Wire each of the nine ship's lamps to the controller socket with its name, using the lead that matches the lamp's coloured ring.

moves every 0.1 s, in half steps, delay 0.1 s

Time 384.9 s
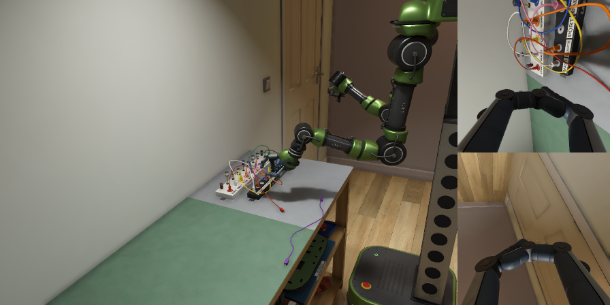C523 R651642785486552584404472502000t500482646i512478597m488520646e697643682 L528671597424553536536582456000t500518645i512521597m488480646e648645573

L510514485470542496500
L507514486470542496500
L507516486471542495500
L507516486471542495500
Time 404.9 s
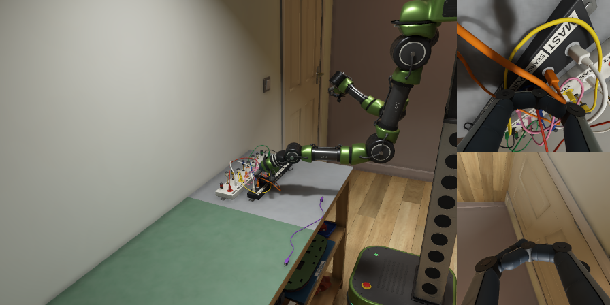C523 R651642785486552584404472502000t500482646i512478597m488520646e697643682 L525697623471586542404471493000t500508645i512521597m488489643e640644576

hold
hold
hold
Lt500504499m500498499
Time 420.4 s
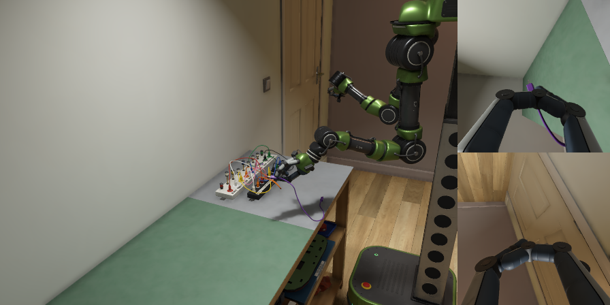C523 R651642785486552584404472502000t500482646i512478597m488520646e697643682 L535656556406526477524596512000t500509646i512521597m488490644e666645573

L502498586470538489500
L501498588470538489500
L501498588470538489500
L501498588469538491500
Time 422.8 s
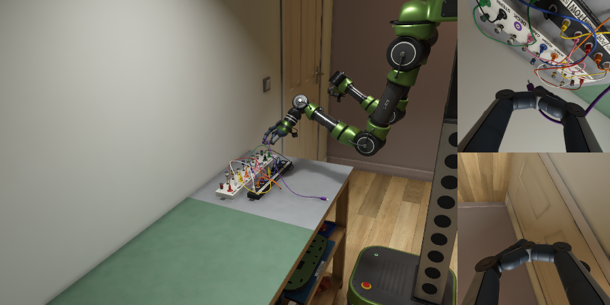C523 R651642785486552584404472502000t500482646i512478597m488520646e697643682 L534655649435568534483531406000t500509646i512521597m488490644e633641592

L499496600463534497500
L501498601463532497500
L501502601463532497500
L501520592462532496500
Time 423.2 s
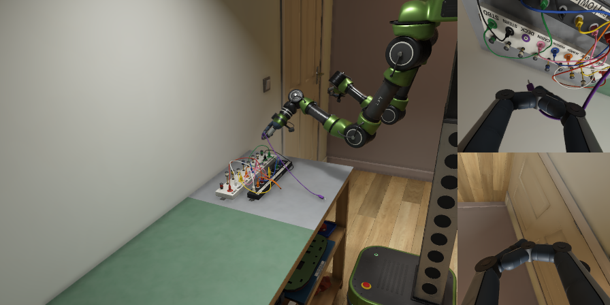C523 R651642785486552584404472502000t500482646i512478597m488520646e697643682 L534656666443576530466511407000t500509646i512521597m488490644e627635603

L500544576461532498500
L500570549460532500500
L500590527462530501500
L502600510462530501500
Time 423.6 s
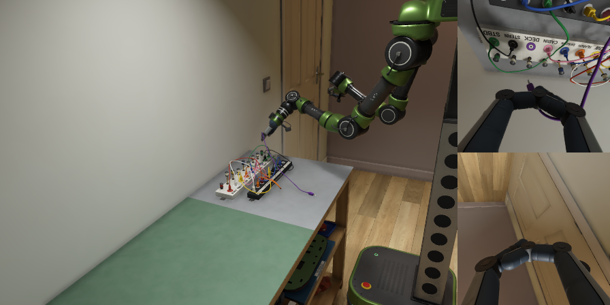C523 R651642785486552584404472502000t500482646i512478597m488520646e697643682 L533668677448583520448488415000t500509646i512521597m488490644e624631611

L503598504464528500500
L503572499473520500500
L502540496
hold
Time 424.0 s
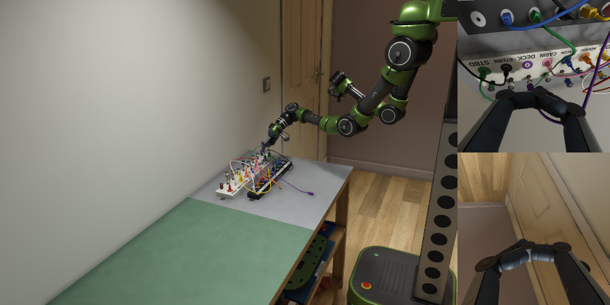C523 R651642785486552584404472502000t500482646i512478597m488520646e697643682 L534679677450586513440477424000t500509646i512521597m488489644e624630613

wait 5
L499498497
hold
hold
L499528497488508501500
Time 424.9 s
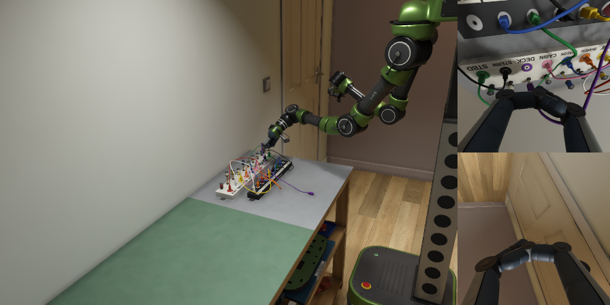C523 R651642785486552584404472502000t500482646i512478597m488520646e697643682 L533679677450586513439476424000t500509646i512521597m488489644e624630613

L497554501481514502500
L488562505481514502500
L480548513488508501500
L482526509
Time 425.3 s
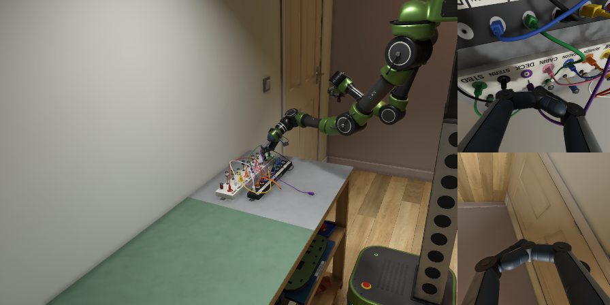C523 R651642785486552584404472502000t500482646i512478597m488520646e697643682 L532687677450586509435470430000t500509646i512521597m488489644e621627617

hold
hold
hold
L502498496
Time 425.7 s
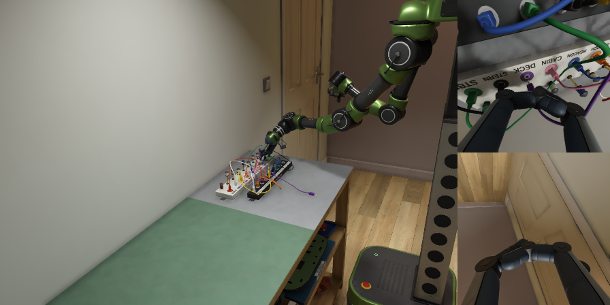C523 R651642785486552584404472502000t500482646i512478597m488520646e697643682 L530690678450586508435469431000t500509646i512521597m488489644e620625619

hold
hold
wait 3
L504502497497500501500
L506508496
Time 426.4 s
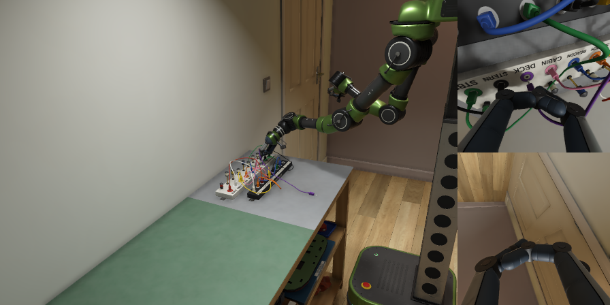C523 R651642785486552584404472502000t500482646i512478597m488520646e697643682 L530690678450586508435469431000t500509646i512521597m488489644e620625619

L504510497
L500510500
L497508501
L495506502
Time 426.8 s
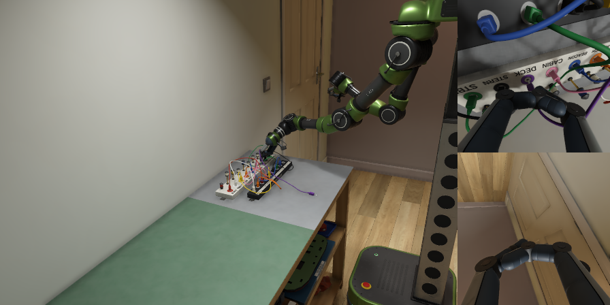C523 R651642785486552584404472502000t500482646i512478597m488520646e697643682 L531691678450586507435467432000t500509646i512521597m488489644e619624620

L497506501
L499508497
L502510496
L502512496
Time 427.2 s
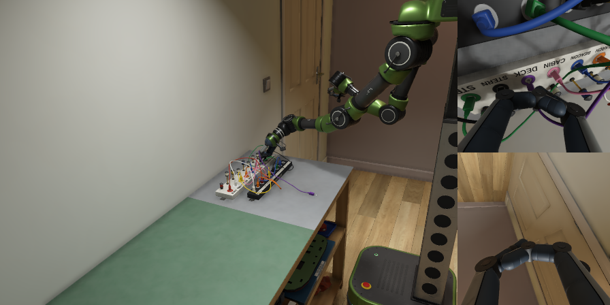C523 R651642785486552584404472502000t500482646i512478597m488520646e697643682 L530693679450586507435468431000t500509646i512521597m488490644e618623621

hold
L502508496
hold
hold
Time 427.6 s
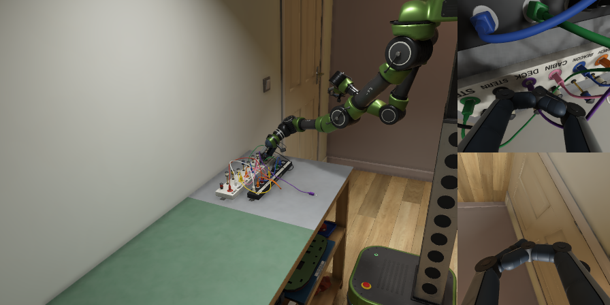C523 R651642785486552584404472502000t500482646i512478597m488520646e697643682 L530694679450586507435468431000t500510646i512521597m488490644e618622621

L502508496
L502514496
L502518496
L502520496
